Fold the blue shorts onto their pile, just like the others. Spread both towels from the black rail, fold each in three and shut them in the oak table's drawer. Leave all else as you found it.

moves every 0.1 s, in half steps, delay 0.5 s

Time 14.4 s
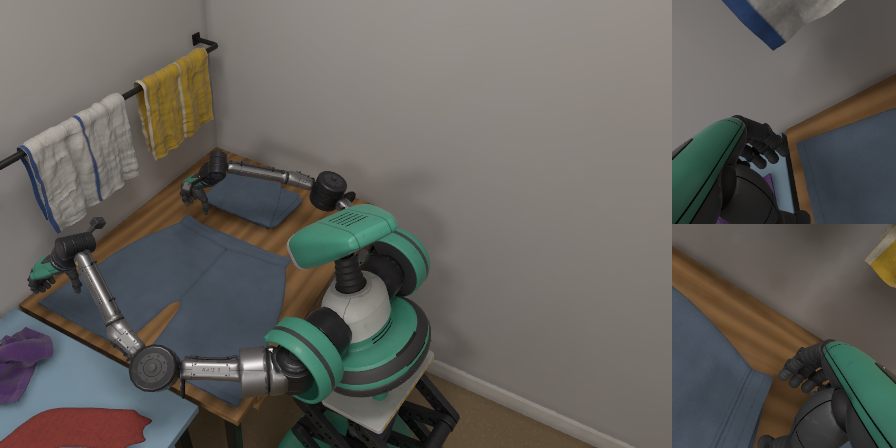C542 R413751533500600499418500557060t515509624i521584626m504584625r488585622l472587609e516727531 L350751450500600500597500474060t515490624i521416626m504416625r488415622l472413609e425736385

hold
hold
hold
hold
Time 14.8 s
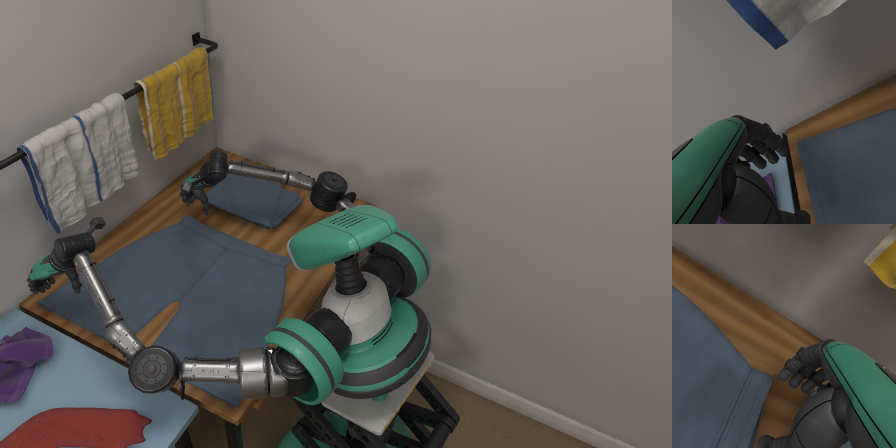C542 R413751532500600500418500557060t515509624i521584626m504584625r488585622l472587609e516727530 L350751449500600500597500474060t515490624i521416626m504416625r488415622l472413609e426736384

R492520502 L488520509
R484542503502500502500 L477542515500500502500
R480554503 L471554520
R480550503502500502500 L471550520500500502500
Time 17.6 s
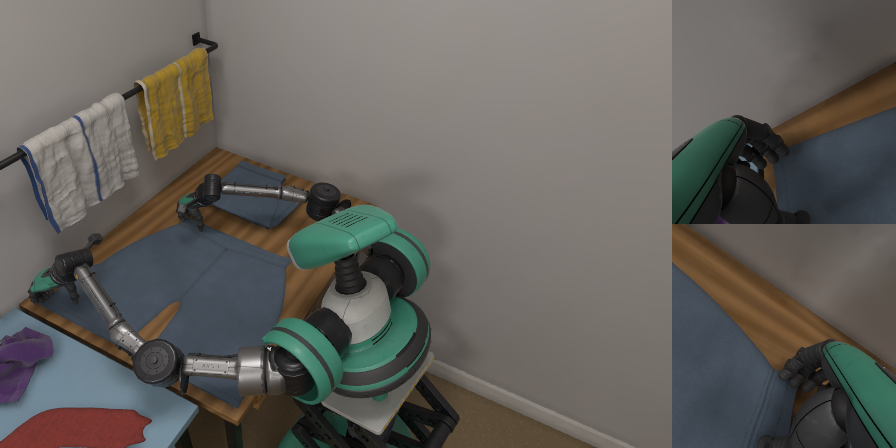C542 R406771534498600501418498558060t515509624i521584626m504584625r488585622l472587609e513736529 L340771455498600500597502474060t515490624i521416626m504416625r488415622l472413609e425743392

L500504500
R500504500
R500504500500500500500
hold
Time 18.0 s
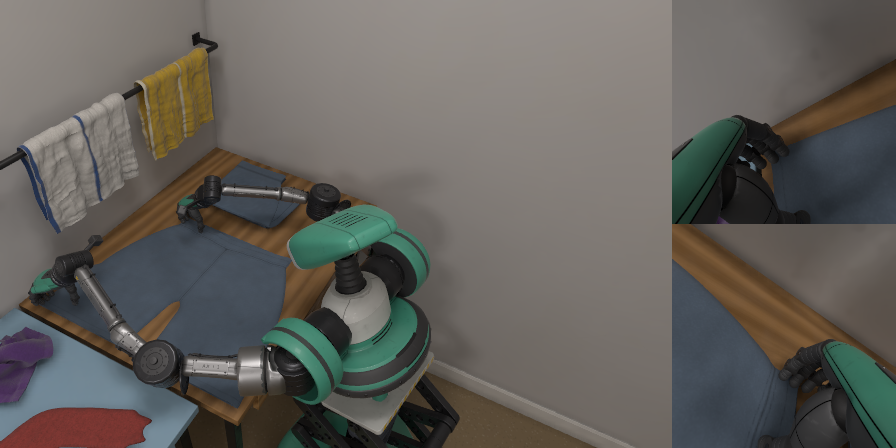C542 R406772534498600501418498558060t515509624i521584626m504584625r488585622l472587609e513737529 L340772455498600500597502474060t515490624i521416626m504416625r488415622l472413609e425744392

Rm500501500
L500500500
R500506500t501500500i500500499 L500504500
L500506500
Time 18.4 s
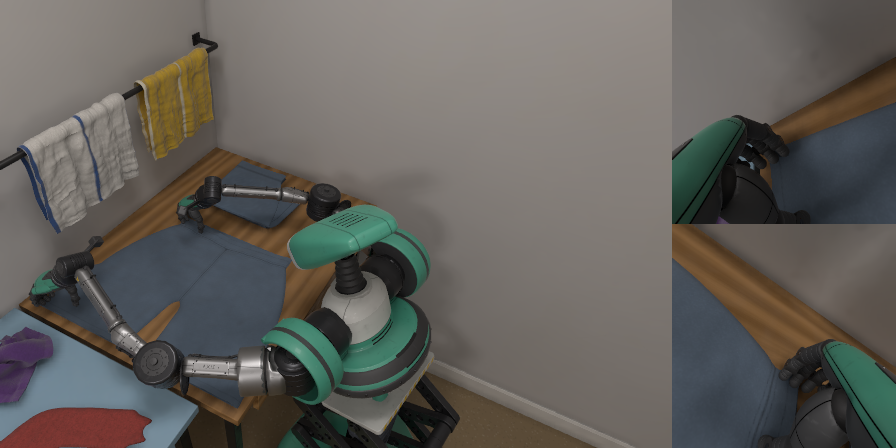C542 R406773534498600502418497558060t515509624i521584626m504584625r488585622l472587609e513737529 L340773455498600500597502474060t515490624i521416626m504416625r488415622l472413609e425744392

L500506500
R500506500 L500506500
Rt501500501 L500506500
R500508500i501499501 L500506500
Rm500501501 L500506500
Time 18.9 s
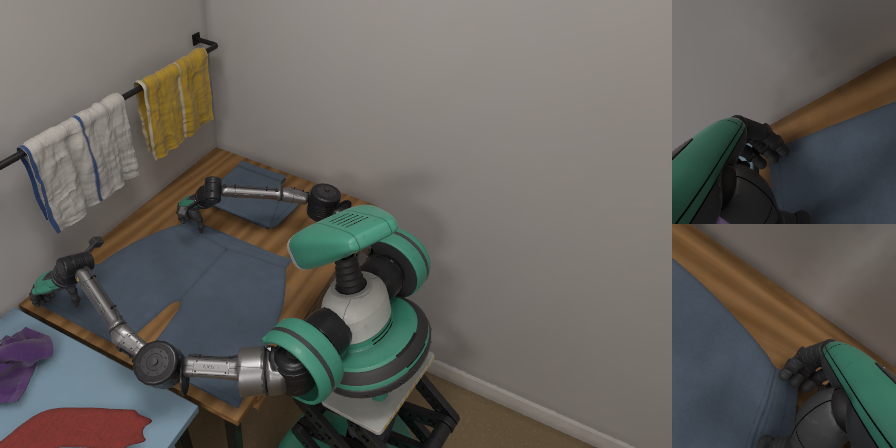C542 R406773534498600502418497558060t515509624i521584625m504584625r488585622l472587609e513737529 L340774455498600500597502474060t515490624i521416626m504416625r488415622l472413609e425744392

L498506500
R500508500t501500500 L498508500
R500508500t501501500i500498500m500499500r500495500l500496500
Rt500506500i499496500m500498500r500494500l500494500 L500508500
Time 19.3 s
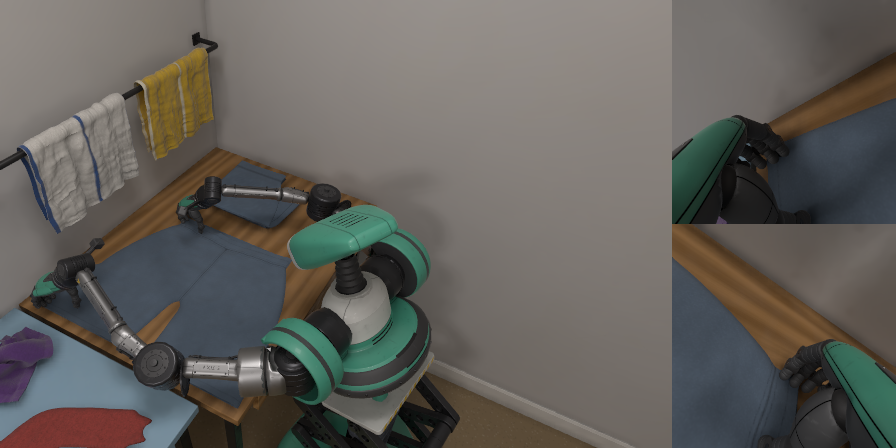C542 R406773534498600502418497558060t515509625i521585625m504584625r488585622l472587609e513737529 L340775455498600500597502474060t515490624i521416626m504416625r488415622l472413609e425745391

Rt501509499i499494499m500497499r500495500l500495500
Rt501507500r500497500l500497500
Rt501505499i500497500m500497500r500496500l500497500 Lt500501500
Rm500497501r500496500l500496500
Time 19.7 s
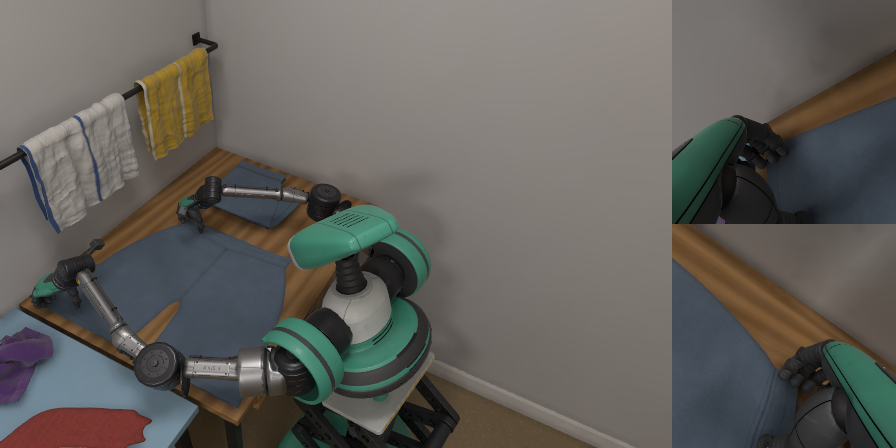C542 R406772534498600502418497558060t515510625i522584626m504584625r488585622l472587609e513737529 L340776455498600501597502474060t515491624i521416626m504416625r488415622l472413609e425745391

Rt500507499i500496500m500496500 Lt500497500i500502500m500503500r500503500l500504500
R500506500500500498500t501519497i500490499m500493499r500497500l500498500 L500510500500500498500t500495500i500504500m500505500r500505500l500505500
R502508498498500496500t502531493i500483497m500490498r500497500l500498500 L502510500m500505500r500505500l500505500
R504508498t503533490i500481496m500489498r500496500l500496500 L504508500498500496500t500495500i500504500m500505500r500505500l500505500
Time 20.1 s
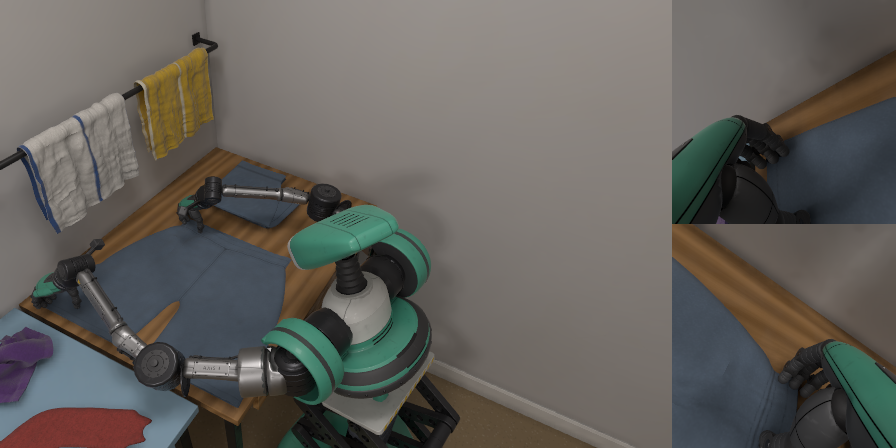C542 R407773534498600502418497558052t515513625i521579625m504582624r488578622l472580609e513737529 L341776455499600501597502474060t515490624i521416626m504416625r488415622l472413609e425745391

R504506498498500496500t502523492i500484496m500489498r500494500l500493500 L504508498i500505500m500505500r500505500l500505500
R504506498i500488497m500491499r500492500l500492500 L504508498t500496500m500505500r500505500l500505500
R504506498t501510496i499488497m500493499r500492500l500492500 L506510496t500496500i500505500m500505500r500505500l500505500
R506506498t501512496i499487497m500493500r500494500l500494500 L506510498t500496500i500505500m500505500r500505500l500505500
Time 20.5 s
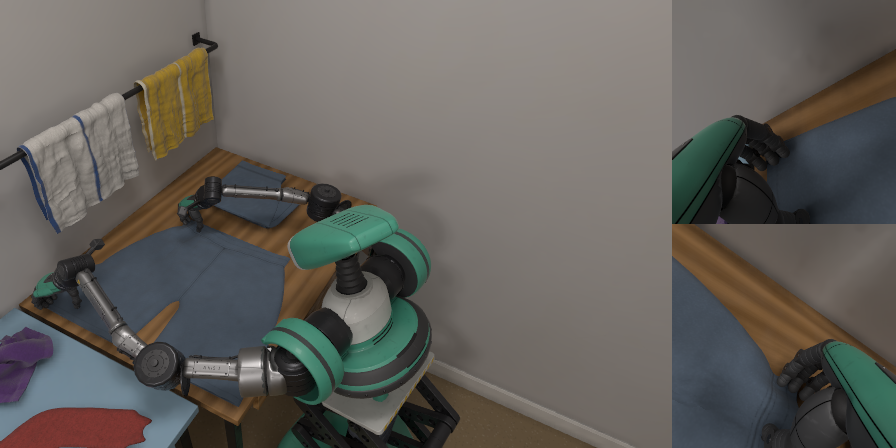C542 R407773533498600501418498558034t516525623i521573625m504575624r488574622l472576609e513737529 L341776455500600501597501474056t515489624i521418626m504419625r488418622l472418609e425745391

R506508498t501513494i499486496m500493499r500495500l500495500 L506508498t500496500i500506500m500505500r500505500l500505500
R506508498t501514494i500485496m500493499r500496500l500496500 L506510498t500496500i500506500m500505500r500505500l500505500
R506510498t501516493i500483495m500492498r500496500l500496500 L506510498t500496500i500506500m500505500r500505500l500505500
R506510498 L506510498t500496500i500507499m500505500r500505500l500505500
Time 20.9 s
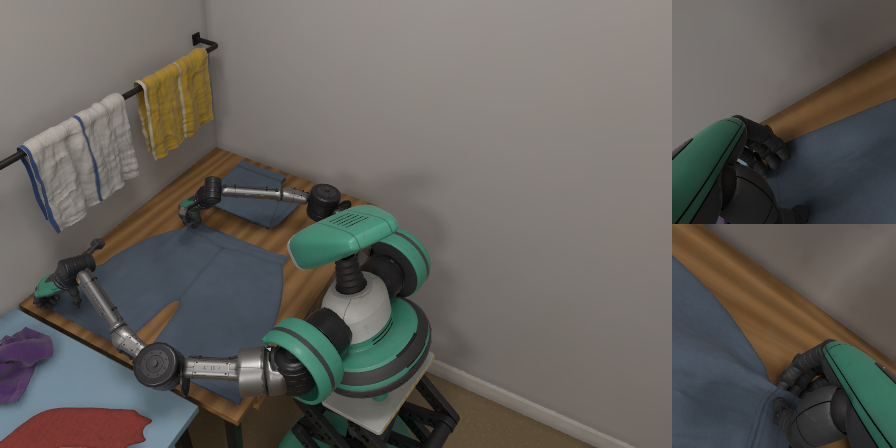C542 R408773533500600500418500558002t517545618i521562623m504564622r488566622l472568609e513738529 L342776455500600500597500474047t515485624i521421626m504424625r488425622l472424609e425745391

R506510496t501518491i499482493m501491497r500497500l500497500 L504510498t500496500i500507499m500505500r500505500l500505500
Rt501519491i499481493m501491497r500497500 L504510498t500496500i500506500m500505500r500505500l500505500
R504510498l501498500 L506510498t500496500m500505500r500505500l501505500
R506510496m500491497 L506510498t500496500i500505500m500504500r500505500l501505500
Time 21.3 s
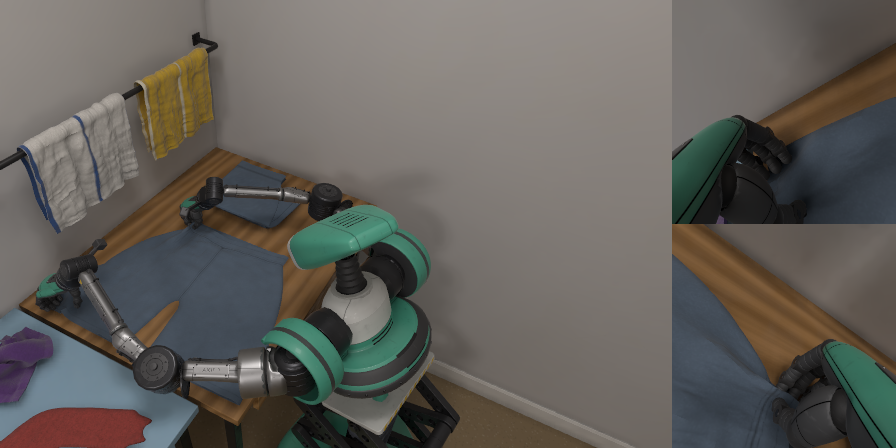C542 R409773532499600500418499558001t517545619i521561624m504561624r488560622l472561609e514738530 L343776455500600500597500474037t515480624i521426626m504430625r488431622l472431609e425746390

R506510496t501520490i498480493m500490496r500498500l500499500 L504510498t500495500i500506500m500505500r500505500l500505500
R506510496l500499500 L504510498t500495500i500506500m500505500r500505500l500505500
R506510498m500490496l500498500 L506510498t500495500i500507499m500505500r500505500l500505500
R506510498t501521489i498479492m501490496r500498499 L506510498t500494500i500508499m500505500r500505500l500505500
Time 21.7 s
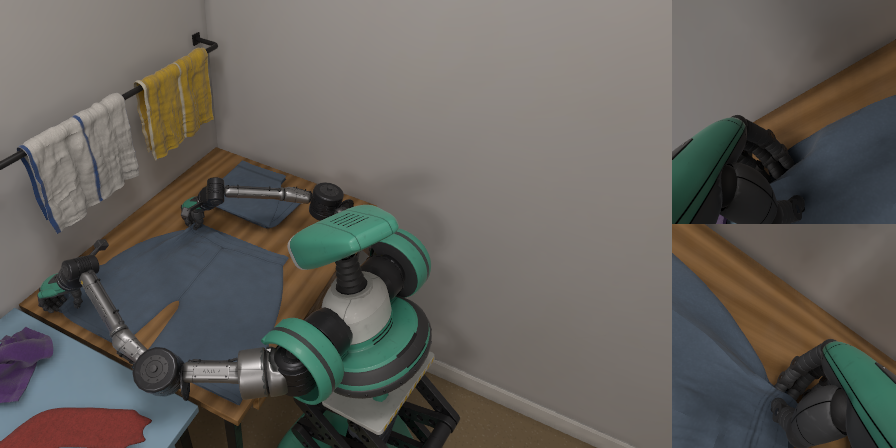C542 R410773532499600501418499558001t518545620i522561625m504560625r488556622l472558609e515738531 L344776455500600500597500474026t515476624i521433626m504436625r488438622l472437609e425746388

R506510496t501522489m501490496 L506510498t500494500m500505500r500506500l500505500
R506510496l500499500 L506510498t499494500i500505500m500505500r500506500l500505500
R504510498m500490496r500499500 L504510498t499494500i500505500m500505500r500505500
Ri499478491 L502510498t499493500i500506500m500506500
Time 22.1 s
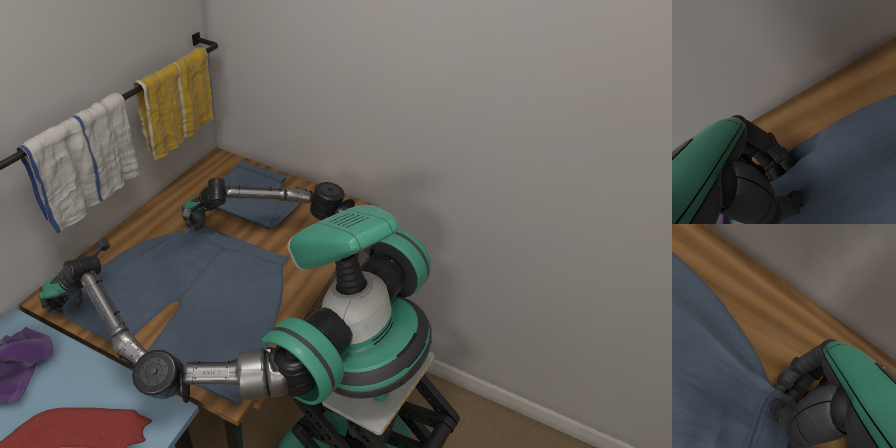C542 R411772531499600500418499558001t518544620i522561626m504559625r488554622l472556609e515738532 L345776454500600500597500474016t515471624i521437626m504442625r488444622l472444609e425746387

R502510500t502523488 Lt499492499i500507499m500506499
Rm500489495r500499500l500499500 Lt499496499i500509498m500501499
L500510498t500486496m500505498
R500508498 Lt502472489i498514494m501508496
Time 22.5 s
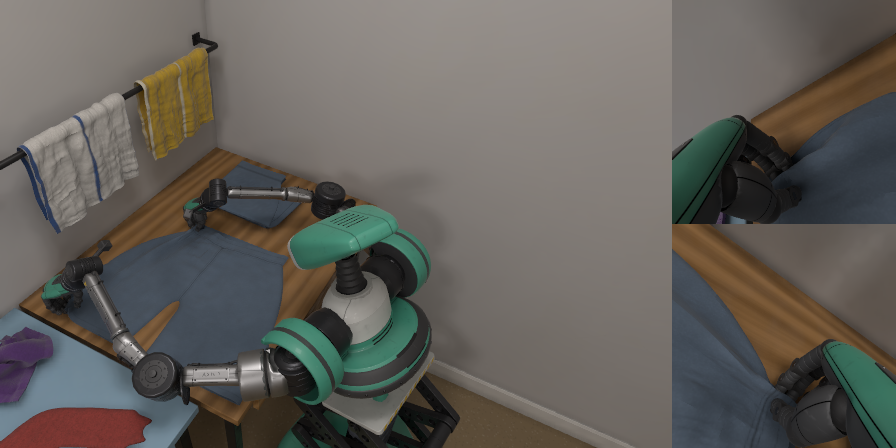C542 R412772530499600500418499558000t518544621i521561626m504559625r488553621l472555609e516738533 L347776454500600500597500474005t516466625i521443626m504447626r488451622l472450609e425747386

Lt504461481i498520490m501512494
Lt505460480i498521490
hold
Li499522490m503511494
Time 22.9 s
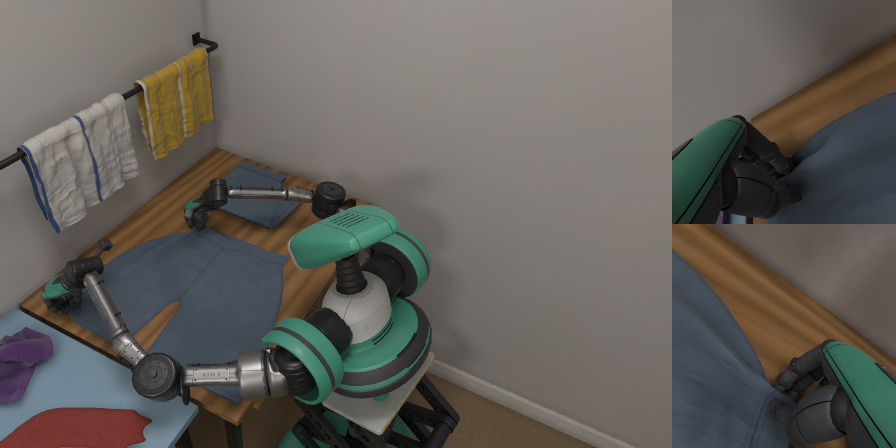C542 R412772530499600500418499558000t519544621i523560626m503558625r487553622l472554609e516738533 L347775454500600500597500474003t516465626i522447626m504449626r488453622l472451609e426747386

Rr500499500
R500506500 L498506500t505461480
R502500498 L502490498
R504490498 L504474496
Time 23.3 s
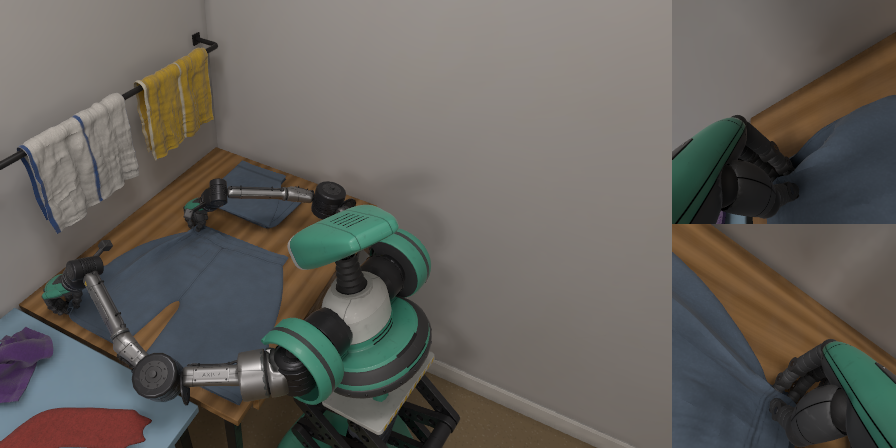C542 R412772530499600500418499558000t519544621i523560626m503558625r487552622l472554609e516738533 L347775454501600500597499474000t514462625i521447626m502451626r488453622l472451609e426747385

R504482498 L506462496i498523489m503511494
R506478498 L510456495
R506478498 L514452493m502511494
R506480498 L516448491
R506480498 L516448491
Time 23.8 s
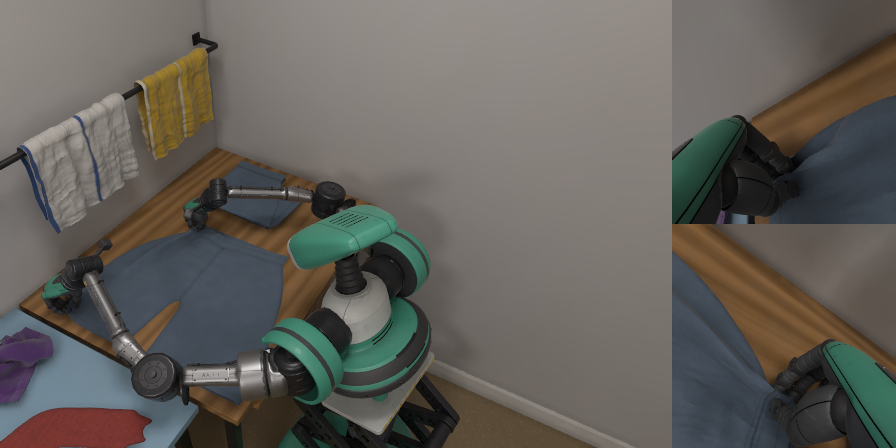C542 R412772530500600500418500558000t519544621i523560626m503558625r487552622l472554609e516738533 L347774454501600500597499474000t515460625i521446627m502451625r488453622l472451609e425746385

R508480498 L518448493
R508480496 L524448491
R508482496 L527448488
R510482495 L527448486
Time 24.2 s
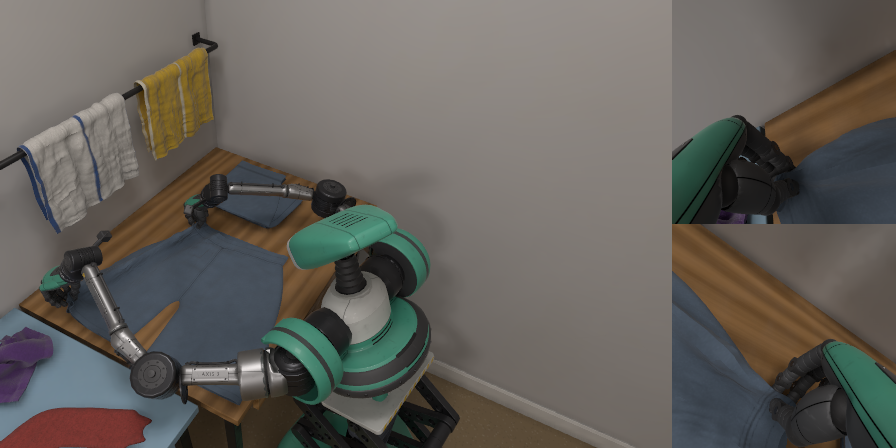C542 R413768529500600500418500558000t519544621i524560626m503558625r487552622l472554609e517736533 L349764452501600500597499474000t516460625i521446627m505451626r488453622l472451609e425744385

R510484495 L529448486500500498500e503478488
R508486496 L533452484
R508486496 L535458482
R510488497 L535460482
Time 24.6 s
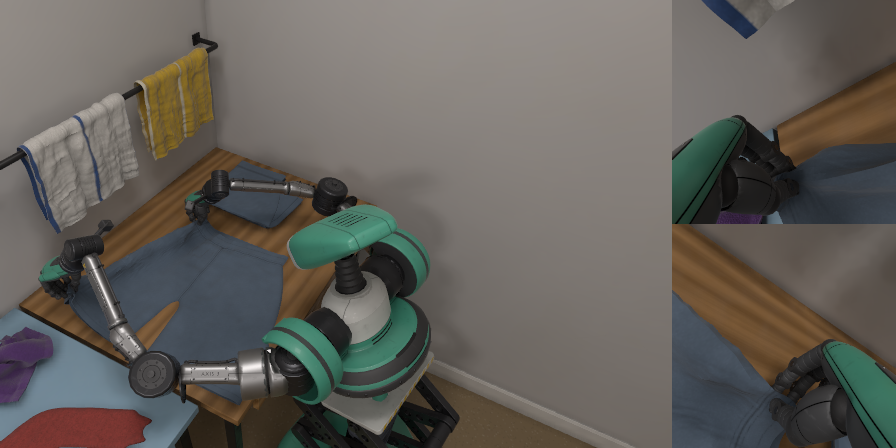C542 R415763529500600500418500558000t519544621i524560626m503558625r487552622l472554609e518734533 L354753450501600500597499474000t516460625i521446627m505451626r488453622l472451609e425740384

R510488497 L537460482
R508490496 L539464482
R508492494 L541468480
R508494496 L541470480
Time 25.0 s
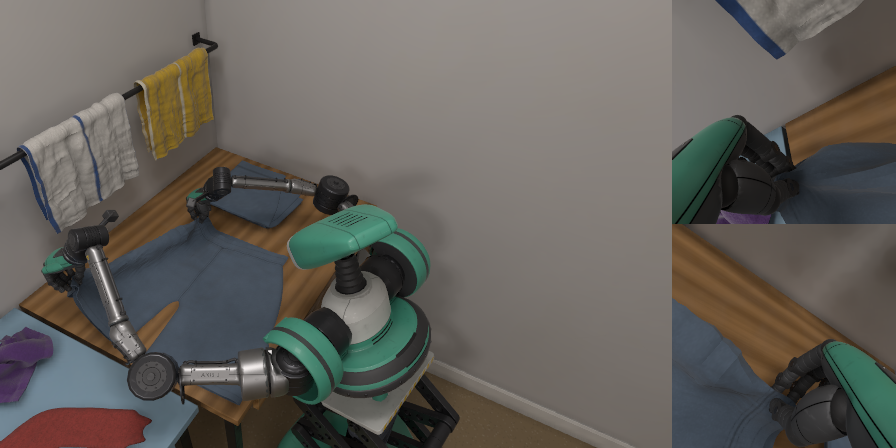C542 R416760528500600500418500558000t519544621i524560626m503558625r487552622l472554609e518733534 L360743447501600500597499474000t516460625i521446627m505451626r488453622l472451609e426736381

R508494498 L537472482
R506496498 L523482489
hold
L500500500
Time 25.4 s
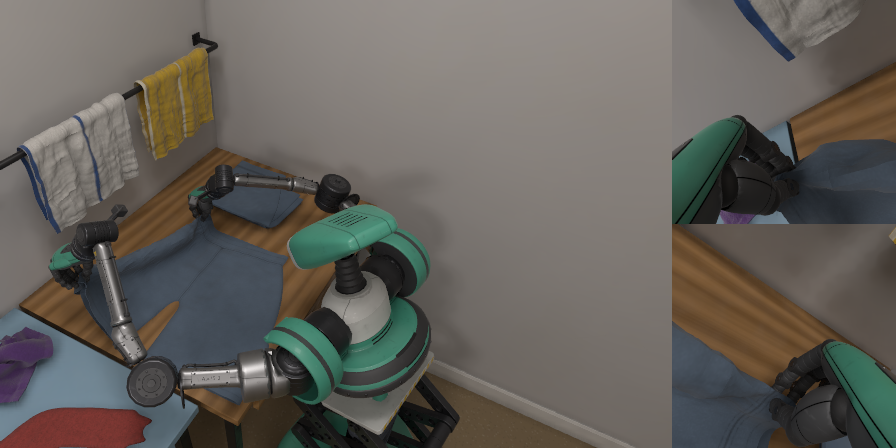C542 R418758527500600500418500558000t519544621i524560626m503558625r487552622l472554609e519732535 L368735443501600500597499474000t516459625i521446627m505451626r488453622l472451609e427734377

hold
hold
hold
hold
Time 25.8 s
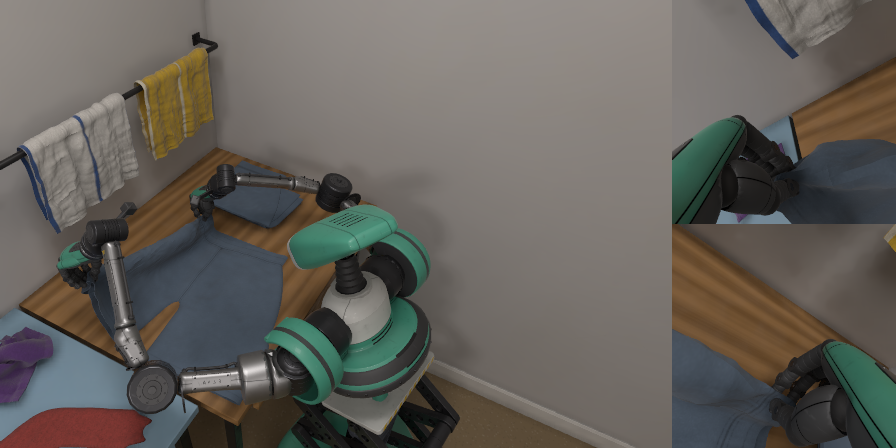C542 R420757526500600500418500558000t519544621i524560626m503558625r487552622l472554609e520732535 L375730440501600500597499474000t516459625i521446627m505451626r488453622l472451609e428733374

hold
hold
hold
B494499500
B482496500
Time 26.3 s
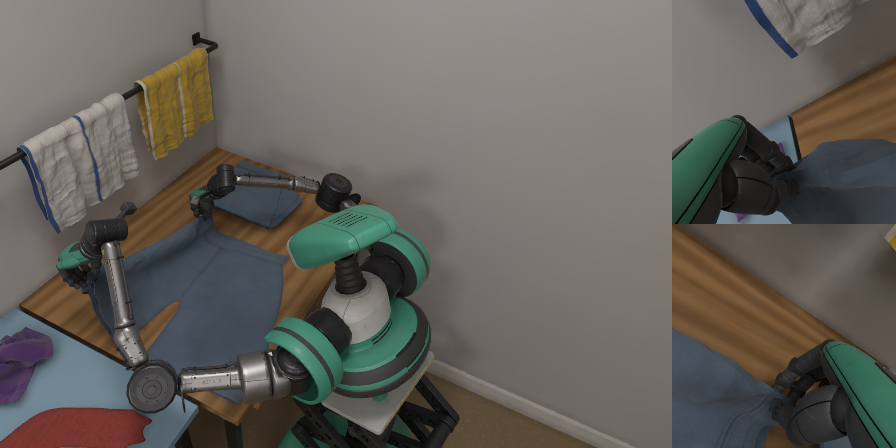C542 R419757526500600500418500558000t519544621i524560626m503558625r487552622l472554609e520732535 L375730440501600499597498474000t516459625i521446627m505451626r488453622l472451609e428733374

B468493500
B455490500
B446488501
B443487501
B444487500
B448489500
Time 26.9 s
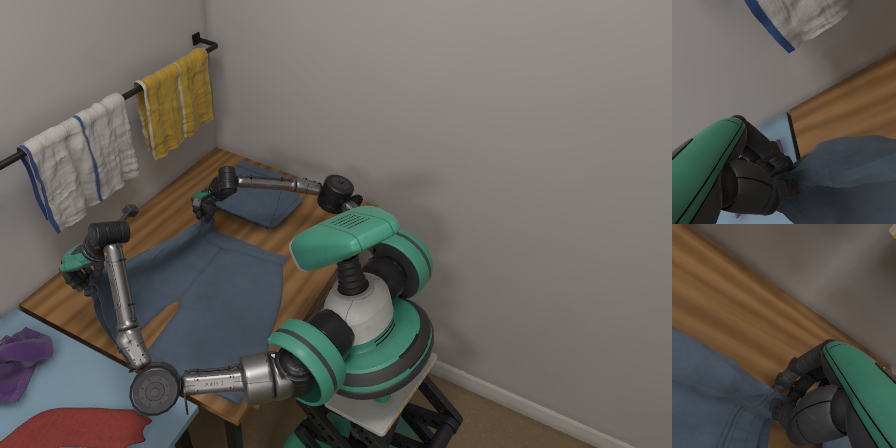C542 R423758525501600500418501558000t519544621i524560626m503558625r487552622l472554609e523732534 L378732439502600499597498474000t516459625i521446627m505451626r488453622l472451609e431733372

B457491501
B469493500
B483496500
hold
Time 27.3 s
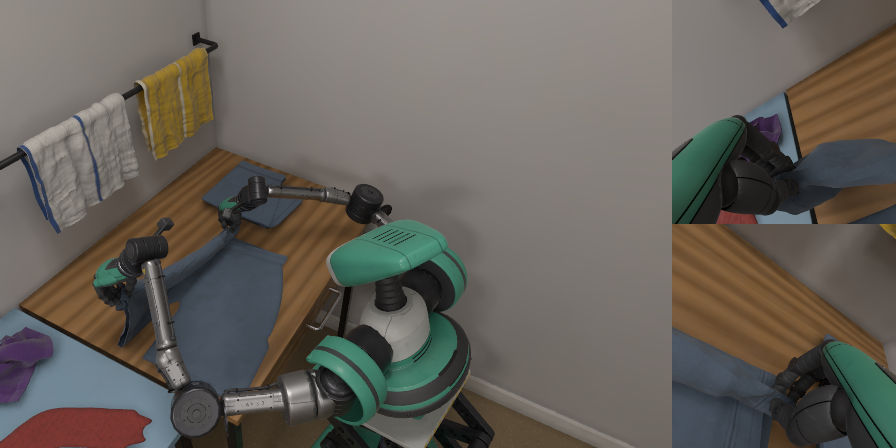C542 R445757514500600500418500557000t519544621i524560626m503558625r487552622l472554609e543732525 L401730428501600500597499474000t516459625i521446627m505451626r488453622l472451609e451733363

hold
hold
hold
hold
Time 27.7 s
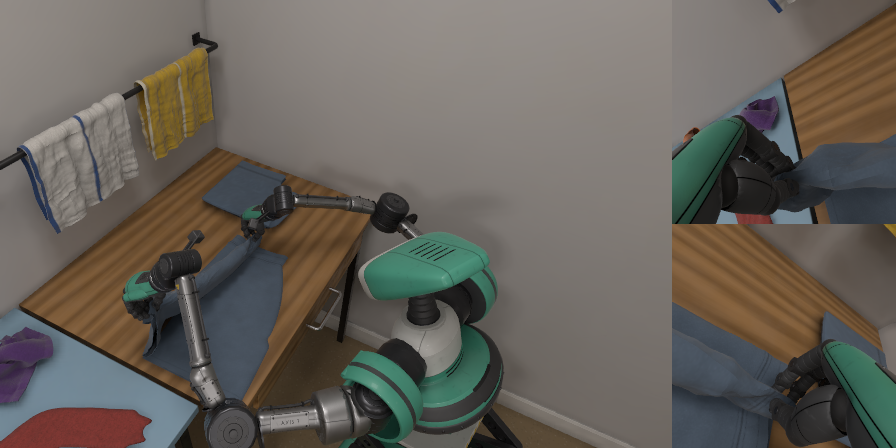C542 R462756506500600500418499557000t519544621i524560626m503558625r487552622l472554609e561732516 L417730420501600500597499474000t516459625i521446627m505451626r488453622l472451609e468733354

hold
hold
hold
hold
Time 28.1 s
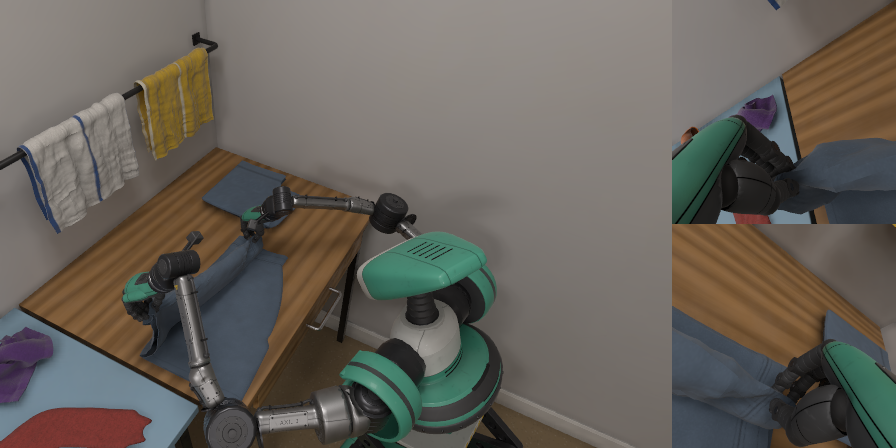C542 R460757507501600500418500557000t519544621i524560626m503558625r487552622l472554609e562732516 L416731420502600499597498474000t516459625i521446627m505451626r488453622l472451609e469733354

hold
hold
hold
hold
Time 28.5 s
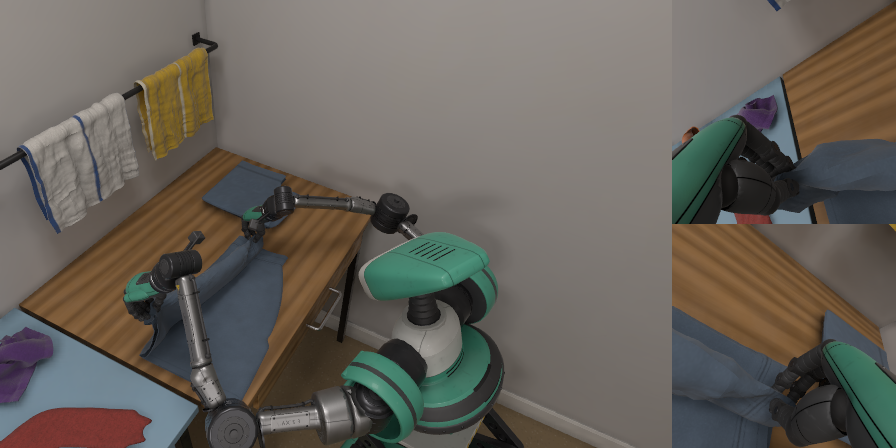C542 R461757506500600500418500557000t519544621i524560626m503558625r487552622l472554609e562732516 L416730420501600499597498474000t516459625i521446627m505451626r488453622l472451609e470733354

R504500498 L520506491500500498500
R508502498498500498500 L539514484
R510502497496500496500 L545516480500500496500
R508502498 L545516480500502494500
R508504498498502496500 L545522480
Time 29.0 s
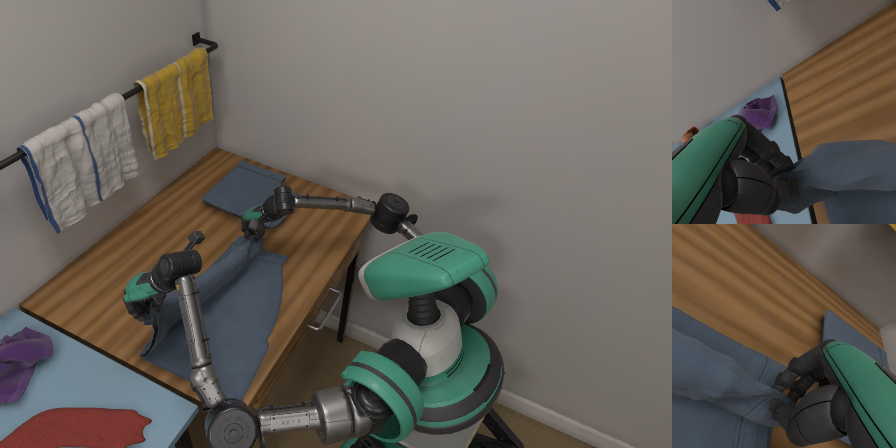C542 R461757506500600500418500557000t519544621i524560626m503558625r487552622l472554609e562732516 L416730420501600499597498474000t516459625i521446627m505451626r488453622l472451609e470733354

R508508496 L543528482498500496500
R508508496498500498500 L541532480498500496500
R508508498 L541534482500500494500
R508506496498500498500 L537536482500500494500
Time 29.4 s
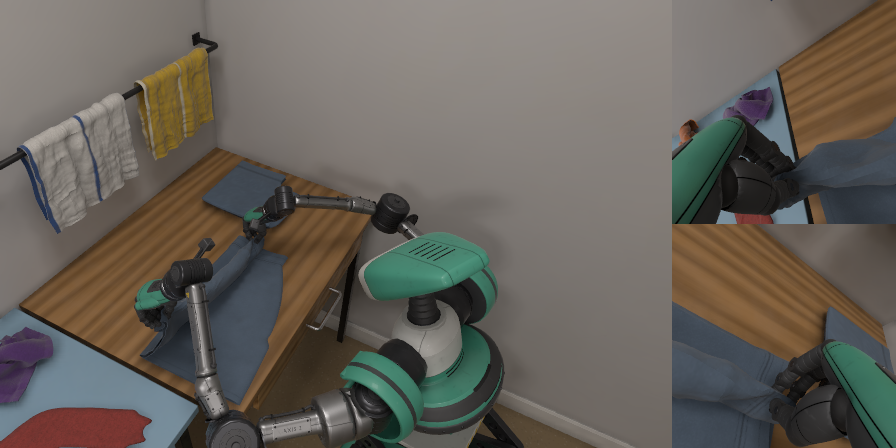C542 R462758506502600498418502557000t519544621i524560626m503558625r487552622l472554609e562732516 L424733417503600499597497474000t516459625i521446627m505451626r488453622l472451609e471735349

R508506496 L533536484
R506508498500500498500 L531538484498500496500
R506508498500500498500 L531540486498500494500
R506510498498500496500 L527542488
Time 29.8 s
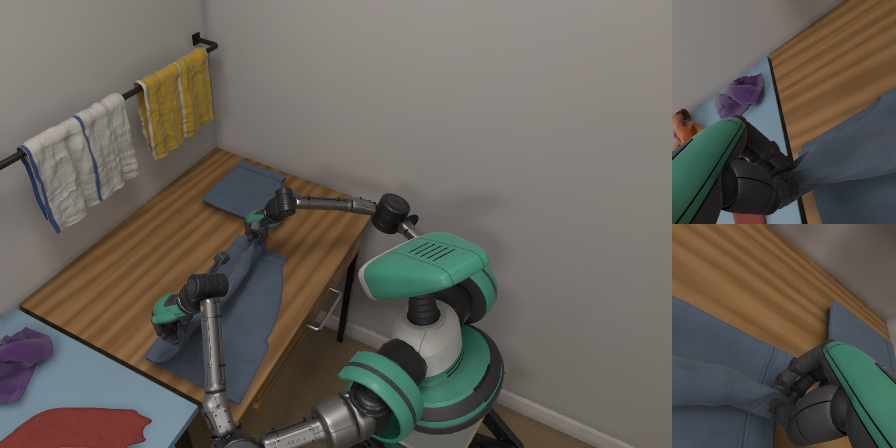C542 R464759505504600497419505558000t519544621i524560626m503558625r487552622l472554609e563733517 L433740413506600498596494474000t516459625i521446627m505451626r488453622l472451609e474738341

R506510498 L523544489500500496500
R504510498498500498500 L523544489500500496500
R504508498498500498500 L521544489500500496500
R504508498 L518540491500500496500
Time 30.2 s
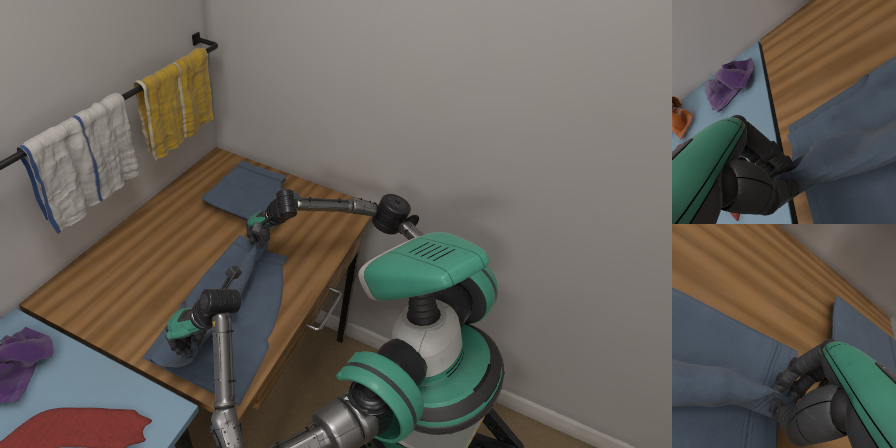C542 R465761504505600496419506558000t519544621i524560626m503558625r487552622l472554609e563734517 L440748409509600497596491474000t516459625i521446627m505451626r488453622l472451609e478740333

R504510500498500498500 L514538493498500496500
R504510500 L510536495498500496500
R504508500500500498500 L508532498500500496500
R502504498500500498500 L506520498
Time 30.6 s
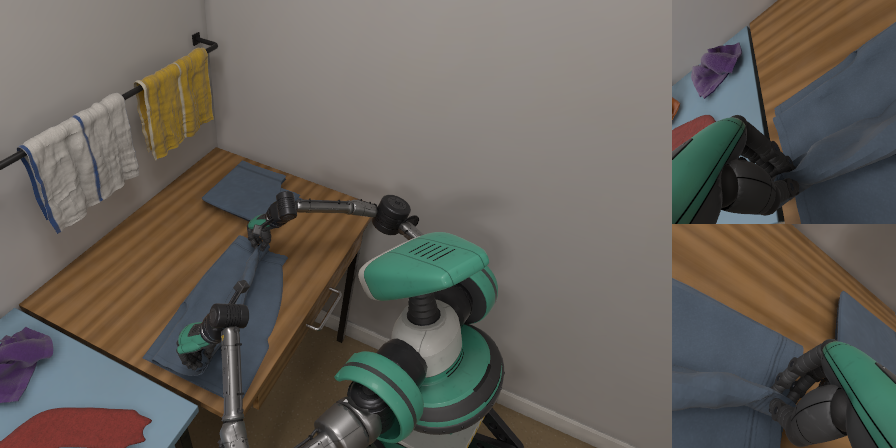C542 R466764504507600495419509558000t519544621i524560626m503558625r487552622l472554609e564735517 L446758407511599497596488474000t516459625i521446627m505451626r488453622l472451609e483740326

L504506498
hold
hold
hold
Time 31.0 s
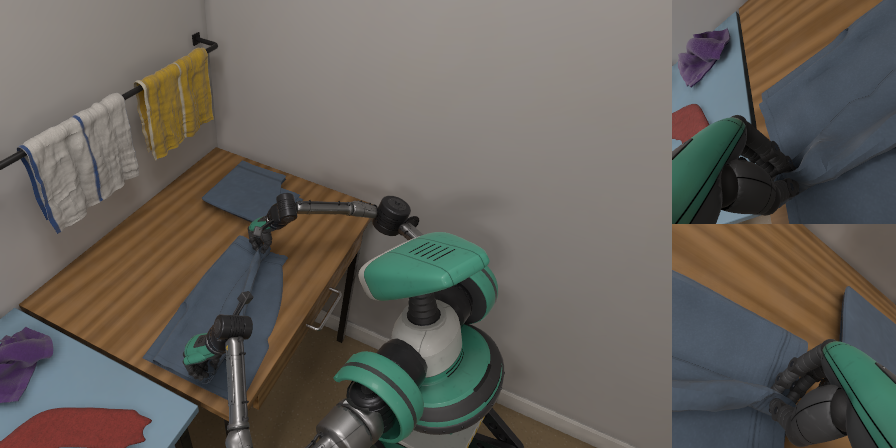C542 R467766504508599494419510557000t519544621i524560626m503558625r487552622l472554609e564736518 L449767405514599496596485474000t516459625i521446627m505451626r488453622l472451609e486740322

R502500500
L500500500
hold
R500500500
R500502500
L502500500
hold
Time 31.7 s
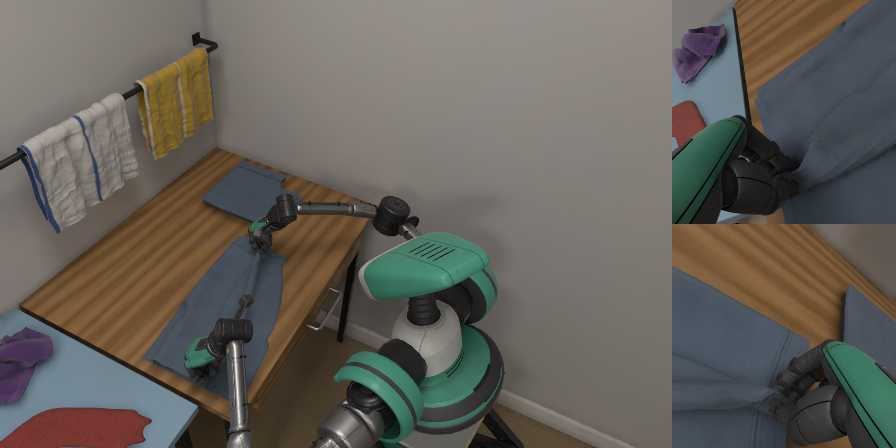C542 R467766503509599494419511557000t519544621i524560626m503558625r487552622l472554609e564736518 L449768405515599496595485474000t516459625i521446627m505451626r488453622l472451609e487740321

R502500500 L500502500
hold
R500502500
hold
hold
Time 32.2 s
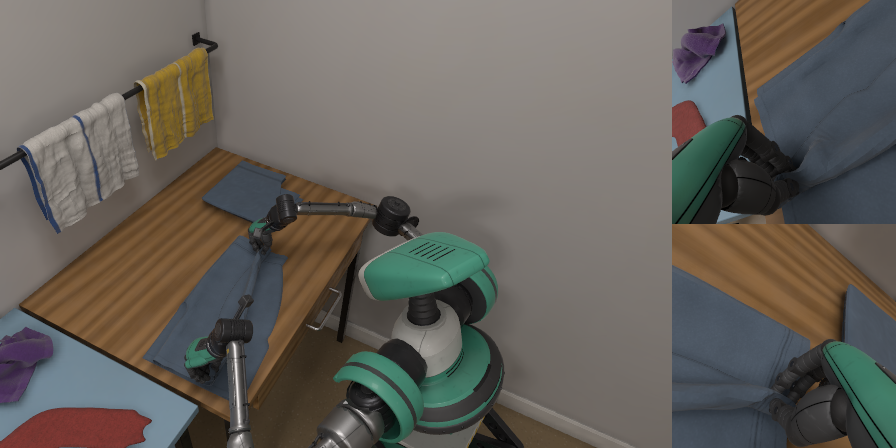C542 R467767503509599494419511557000t519544621i524560626m503558625r487552622l472554609e564736518 L449768405515599496595485474000t516459625i521446627m505451626r488453622l472451609e487740321

L502500498
R502500500
R502502500
L500500500
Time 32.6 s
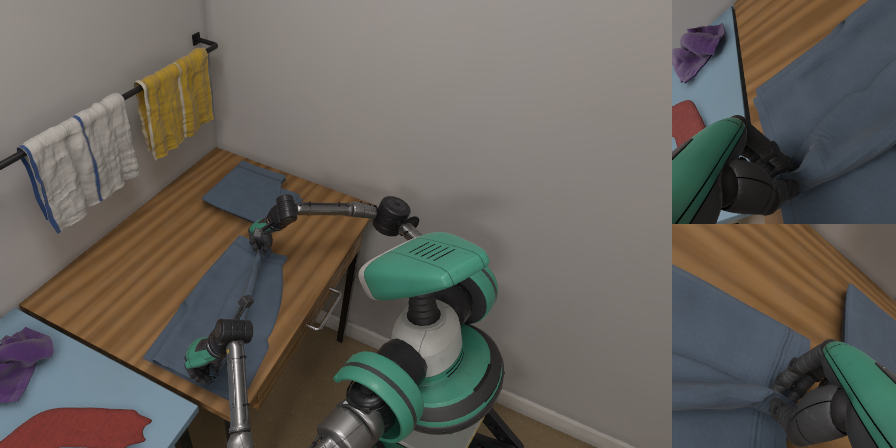C542 R467767504509599494419511557000t519544621i524560626m503558625r487552622l472554609e564737518 L449769405515599496595485474000t516459625i521446627m505451626r488453622l472451609e488740321

hold
hold
hold
R500500500 L500502500
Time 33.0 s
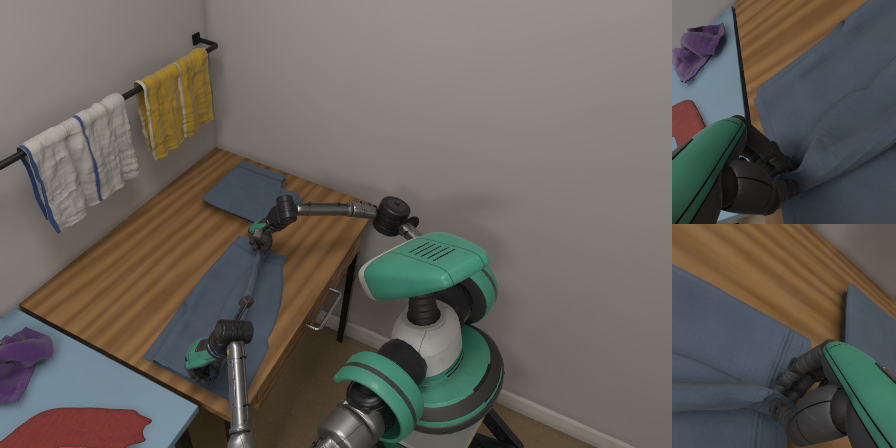C542 R467767503509599494419511557000t519544621i524560626m503558625r487552622l472554609e564737518 L449769405515599496595485474000t516459625i521446627m505451626r488453622l472451609e488740320

R500504500 L500506500
R500508500 L502510500
R500508500 L502510500
R500508500 L500510500
R500508500 L500512500
R500508500 L500512500
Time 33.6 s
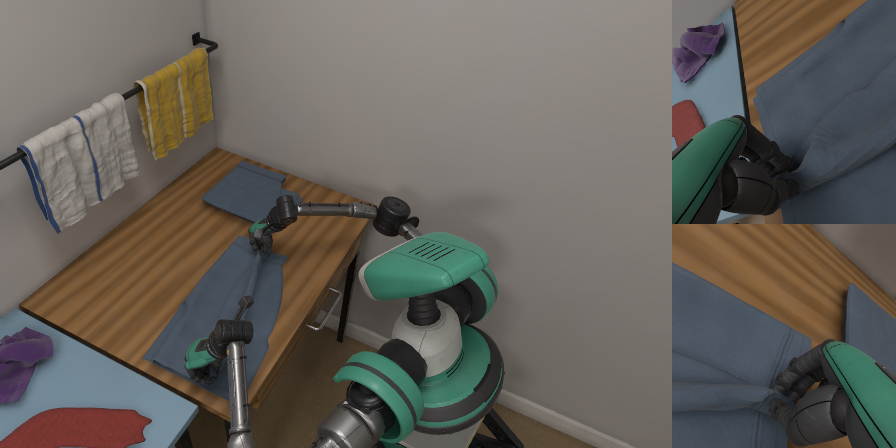C542 R467767504509599494419511557000t519544621i524560626m503558625r487552622l472554609e564737518 L449769405515599496595485474000t516459625i521446627m505451626r488453622l472451609e488740320

R500496500 L500496500
hold
hold
hold
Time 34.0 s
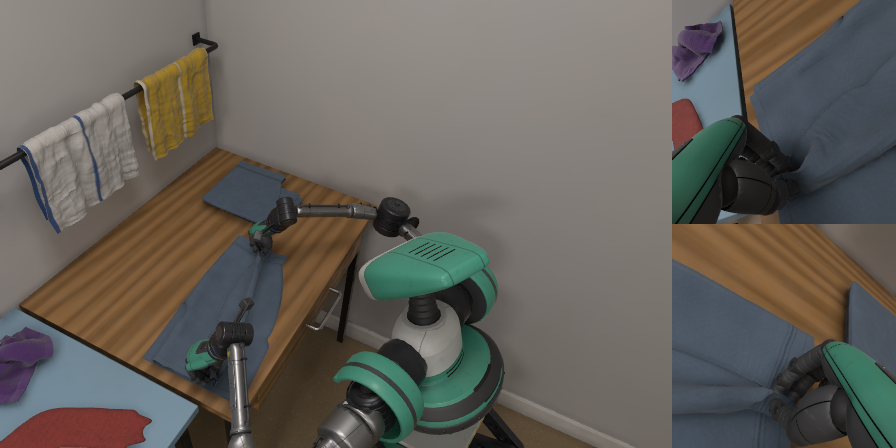C542 R467769503509599494419511557000t519544621i524560626m503558625r487552622l472554609e564738518 L449771405515599496595485474000t516459625i521446627m505451626r488453622l472451609e488740320

L502498500
hold
R502500498t500521489i496481492m502491496r500502500l500501500 Lt503467483i498521491m500509495r500498500l500498500
R504500498t498504498i497494497m501501499r500509501l499508501 L504500500t501487493i499505497m499496498r500493500l498490501
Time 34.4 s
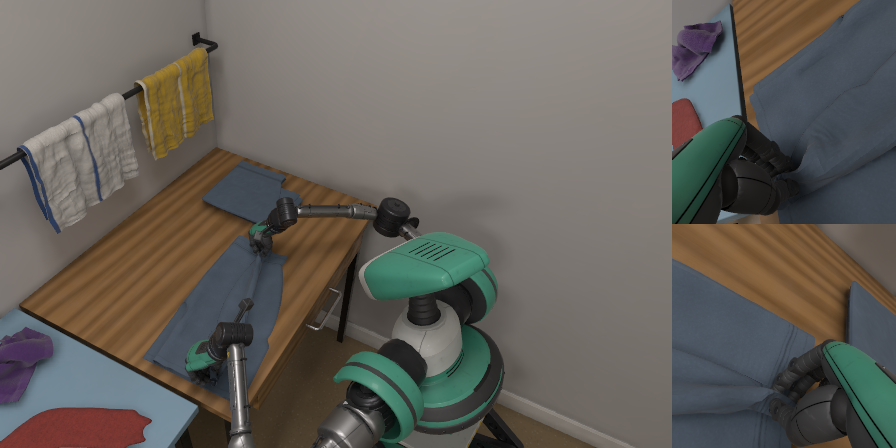C542 R467769503509599494419511557000t519544621i524560626m503558625r487552622l472554609e564738518 L449771405515599496595485474000t516459625i521446627m505451626r488453622l472451609e488740320

R506498498t497482503i499510499m501513500r500520501l498518501 L506498498t500512499i500486499m499483500r499476501l498478501
R506498498t497473504i500516500m500514500r500522500l500518500 L508498498t499524500i500480499m499472501r499475500l500477500
R506498496t498472502i500518500m500516500r500514499l501516499 L508498498t499528501i500482499m500478500r501483500
R506498496t499486501i500509500m500509500r500507499 L506498498t499516500i500489499m500489499r501491499l501491499
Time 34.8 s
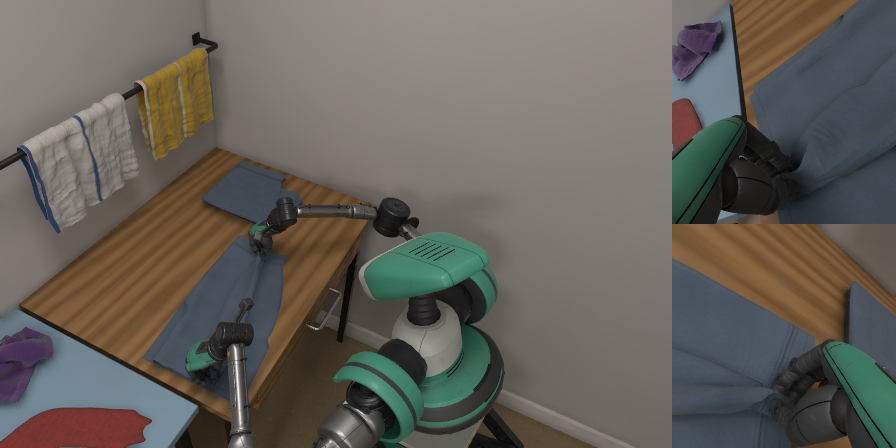C542 R467769503509599494419511557000t519544621i523560626m503558625r487552622l472554609e564738518 L449771405515599496595485474000t516459625i521446627m505451626r488453622l472451609e488740320

R506498496t500497500i500502500l501505499 L506498500t500505500i500496500r500495499l501494499
R506500496 L506498500
R506500498 L508498498t500499500
R506498498 L508498498t500499500
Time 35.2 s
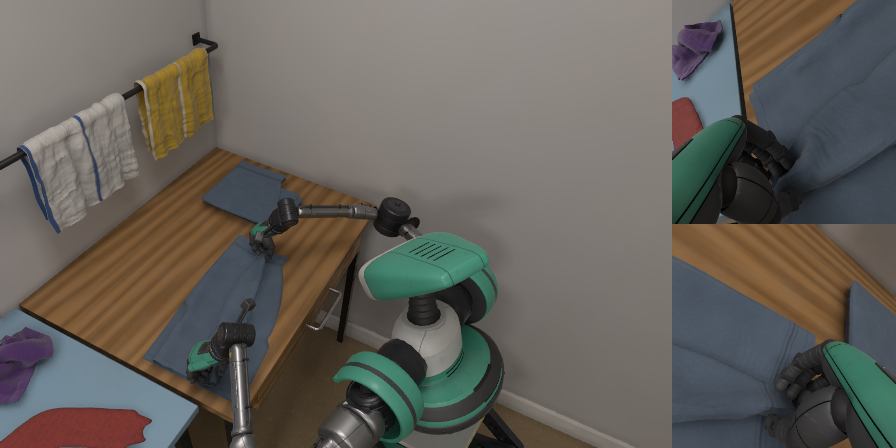C542 R468769503509599494419511557032t515524624i521572626m504570625r487573622l471572610e565738519 L451771405515599496595485474030t515474624i521430626m504429626r487429622l471428610e489739319

R506498496 L508498498
R506498494 L506498498
R506498496 L506498498
R506498496 L506498500
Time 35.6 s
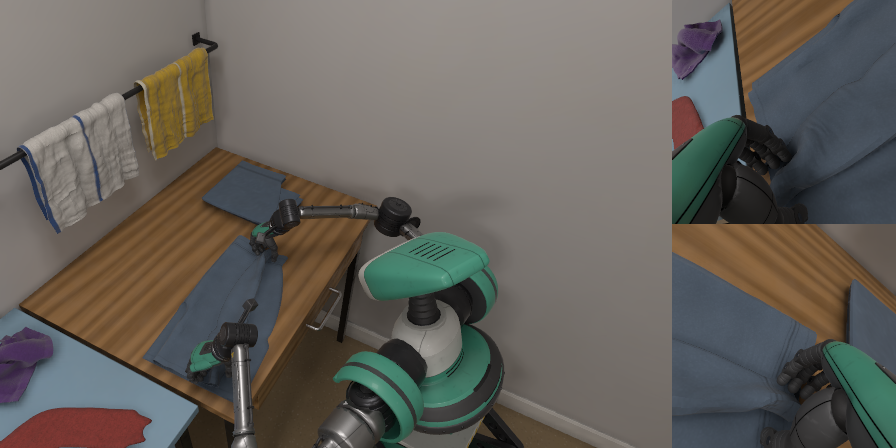C542 R469769502509599494419511557046t515516624i521577625m504577625r487577622l473579609e565738519 L452771404515599496595485474046t515484624i521423626m504423625r487423621l472421609e489739319

L506498500
R502500498
hold
hold
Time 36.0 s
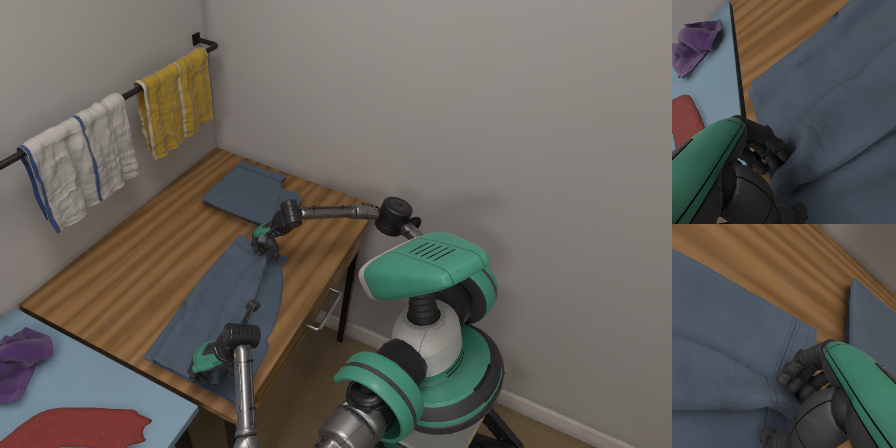C542 R471769501509599494419511557045t515517624i521577625m504577625r487577622l473579609e566738520 L453771404515599496595485474045t515483624i521423626m504423625r487423621l472421609e490739318

hold
hold
hold
L502500498
hold
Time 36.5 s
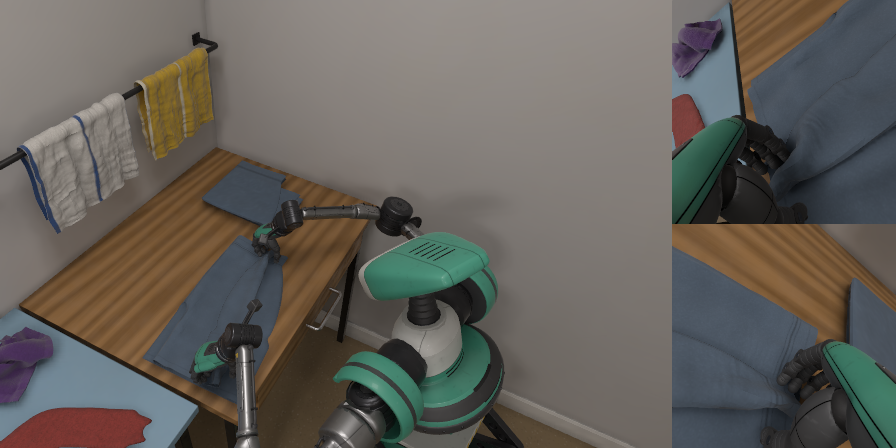C542 R471769501509599494419511557045t515517624i521577625m504577625r487577622l473579609e566738520 L454771404515599496595485474045t515483624i521423626m504423625r487423621l472421609e490739318

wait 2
R508502496 L508500498
R516504493 L514502493
R520502493 L518500491
R518500493 L520500493
R518500491 L518500493
